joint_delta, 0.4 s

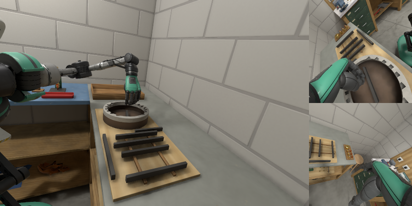R joints 153 40 -84 106 103 -101 67, 422 -87 1193, 0 0 -100, 100 0 0, 96, tips 15 -12 123, 21 106 124, 4 106 125, -13 107 122, -28 104 102. L joints 100 92 -66 97 111 -92 -44, 434 454 967, -13 16 -98, -59 78 20, 0, tips 15 -42 123, 21 -52 125, 4 -52 125, -13 -52 121, -28 -54 109. Torso joints 152. Camera 749 -211 1239, -23 91 -33, 94 30 15

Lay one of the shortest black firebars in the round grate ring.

L492528501534477547583520t500513501i500488501m500487500r500488501l500488500
